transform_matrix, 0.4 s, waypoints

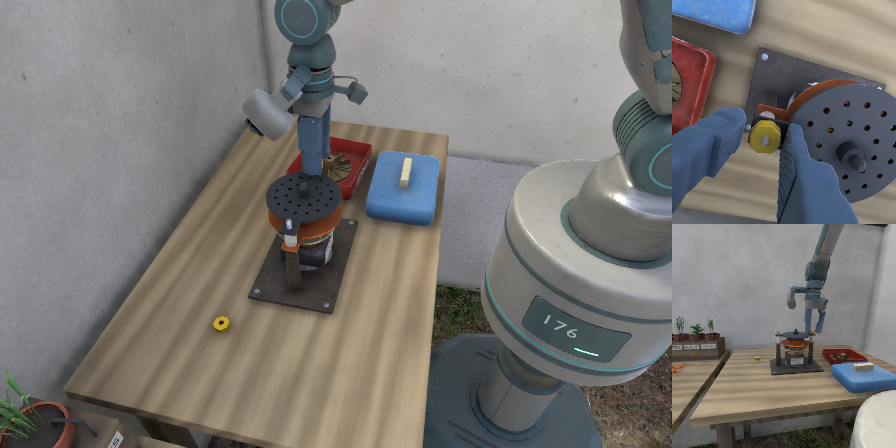R 208 -479 168, 5 2 -100, 95 30 6, 34. Base. Camera 711 -124 620, -61 -38 -69, -52 85 0
matrix: -0.299 0.953 0.055 0.208 0.954 0.298 0.024 -0.479 0.006 0.059 -0.998 0.168; gripper: 0.034
base: 0.000 0.000 0.000

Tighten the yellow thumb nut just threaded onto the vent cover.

matrix: -0.954 0.300 0.018 0.199 0.300 0.951 0.071 -0.469 0.004 0.073 -0.997 0.169
